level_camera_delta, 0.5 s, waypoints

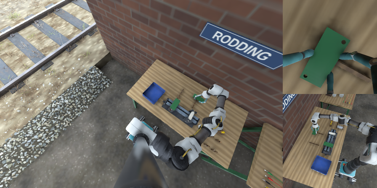R 677 1084 353, 1 100 0, -61 1 -79, 58, tips 0 -47 201, 26 15 200, -25 15 200. Base. Camera 1120, -1 93 36, 100 1 0

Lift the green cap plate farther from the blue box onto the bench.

R500515500500500501486t500541492i486472492m514471492 B500500500
